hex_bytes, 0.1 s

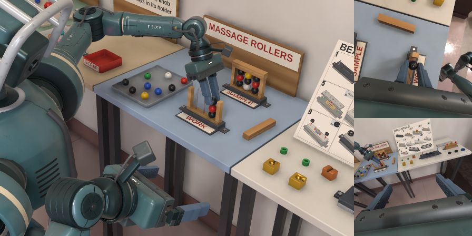R 22 547 619, 65 42 63, 69 0 -72, 110. L 135 736 1229, 29 91 -28, -69 0 -72, 22. Base. Camera 820, 2 55 84, 100 -4 0

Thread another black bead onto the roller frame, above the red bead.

8008008008008008000008018007F9800800800B3E800800800
